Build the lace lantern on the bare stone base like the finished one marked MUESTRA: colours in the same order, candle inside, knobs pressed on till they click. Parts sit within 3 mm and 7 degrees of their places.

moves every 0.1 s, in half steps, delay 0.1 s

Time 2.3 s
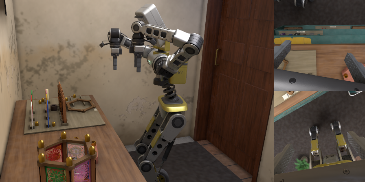C518 R466596675500600500490500600110e465556746 L501581598500600500510500401110e567542573

hold
R500494500 L500494500
R500480500e500482500 L500482500e500482500
R500464500e500464500 L500466500e500464500
R500454500e500456500 L500454500e500456500
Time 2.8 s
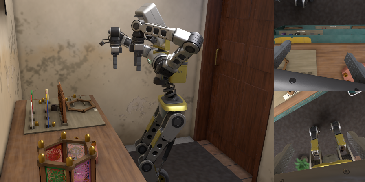C518 R466591675500600500490500600110e465552746 L501576598500600500510500401110e567538573

R500452500e501454499 L500450500e499456501
R500454500e501456499 L500454500e499458501
R500462500e500460500 L500460500e500460500
R500472500e499466501 L500470500e501464499
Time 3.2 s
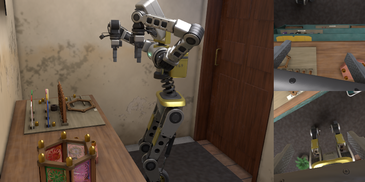C518 R466581675500600500490500600110e465542746 L501566598500600500510500401110e567528574

R500486500e497480503 Le501478496
hold
hold
L500498500
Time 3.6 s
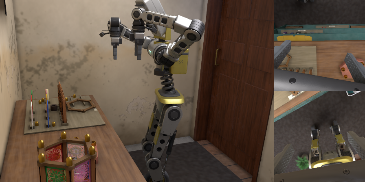C518 R466580675500600500490500600110e465540746 L501565598500600501510500401110e567526573

hold
hold
B500500504
R500500500 B500500512
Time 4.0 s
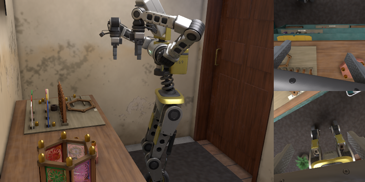C518 R466580675500600500489500599110e464540745 L502564597500600500511500401110e568526573

B500500521
B500500529
L501500499 B500500537
B500500545
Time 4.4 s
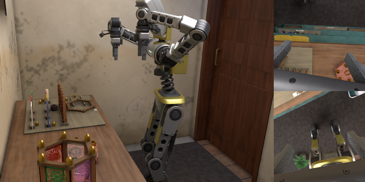C518 R467580668500600500481500598110e460540738 L510564594500600500519500402110e577526575

R501500499 B500500553
B500500559
B500500565
B500500569
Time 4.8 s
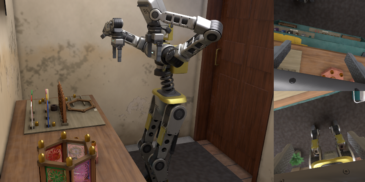C518 R472580653500600500464500593110e452540720 L527564588500600501536500407110e597526582

B500500573
B500500577
R501500499 L503500500 B500500579
B500500580
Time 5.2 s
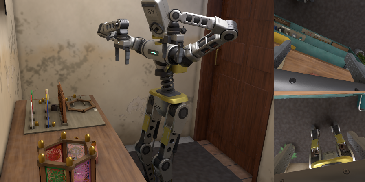C518 R482580635500600500443500582110e447540696 L551564585500600501557501418110e620526595

B500500580
B500500579
B500500577
B500500574
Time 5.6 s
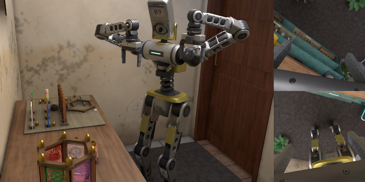C518 R497580620500600500425500566110e447540670 L575564588500600501575501434110e640526615

B500500571
B500500566
B500500560
L499500499 B500500554
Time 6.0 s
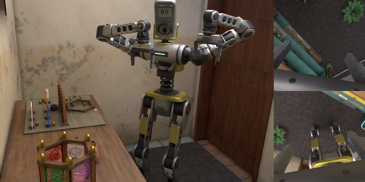C518 R511580610500600500413500549110e453540649 L595564595500600500587501451110e653526635

R497500500 B500500547
B500500539
B500500531
L497500500 B500500523
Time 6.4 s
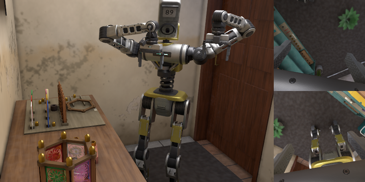C518 R521580606500600500407500538110e458540637 L606564601500600500593501462110e658526648

B500500514
B501500506
B507500501
B519500499
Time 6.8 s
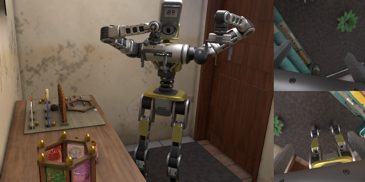C518 R523580605500600500406500535110e459540634 L608564602500600500594500465110e659526649

R497500497 L499500496 B532500499
B544500500
B553500501
B558500501
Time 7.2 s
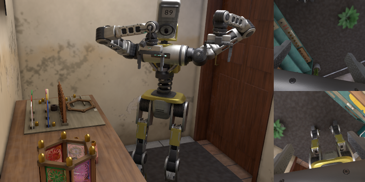C518 R516579588500600500406500535110e452540617 L601564585500600500594500465110e652526632

B560500500
B560500500
B556500500
B549500500
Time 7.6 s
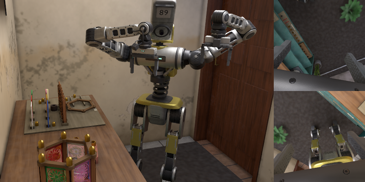C518 R506580562500600500406500535110e443540593 L592564560500600501594500465110e643526608

B539500500
B527500500
B514500500
B503500499
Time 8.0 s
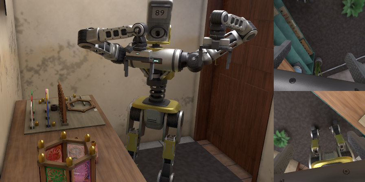C518 R502580550500600500406500535110e438540580 L587564547500600501594500465110e638526595

B499500495
B499500489
B500500484
B501500479
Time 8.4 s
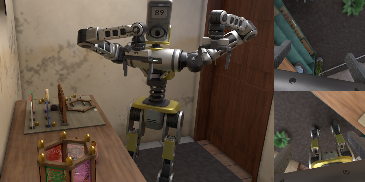C518 R499580552500600500408500539110e437540584 L584564546500600501592500461110e637526593

B501500473
B500500468
L497500500 B500500463
B500500459
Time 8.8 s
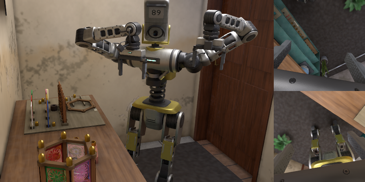C518 R491580556500600500412500548110e433540593 L575564541500600501588500452110e633526582

L499500499 B500500454
B500500449
R499500501 B500500445
B500500441
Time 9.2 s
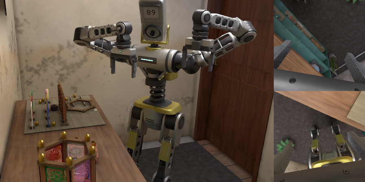C518 R479580563500600500421500562110e428540608 L559564535500600501579500438110e624525567

B500500437
B500500434
B500500431
B500500428
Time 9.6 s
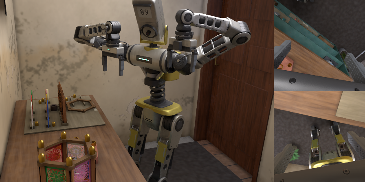C518 R468580573500600500434500575110e425540630 L541564531500600501566500425110e609525549

B500500425
B500500422
B500500420
L499500501 B500500419
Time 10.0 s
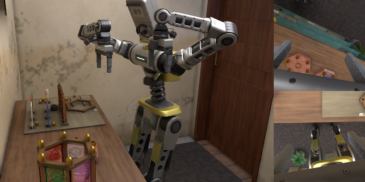C518 R456580590500600500454500589110e428540655 L517564531500600501547500412110e587525533

B500500418
L500500500 B500500417
B500500416
B500500415
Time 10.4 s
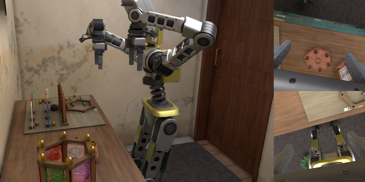C518 R447580613500600500481500598110e437540680 L489564539500600500519500402110e560525522

B500500416
B500500416
B500500417
B500500418
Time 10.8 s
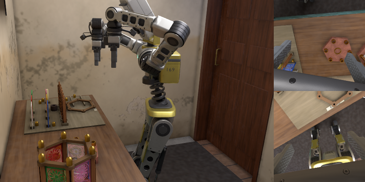C518 R445580633500600500504500600110e453540703 L469564551501600500497500400110e531525518

B500500420
B500500422
B500500424
B500500426
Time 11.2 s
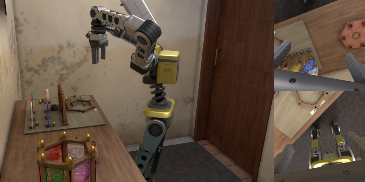C518 R448580655500600500530500595110e472540719 L450564571501600500470500405110e503525521

B500500428
B500500432
B500500436
B500500439
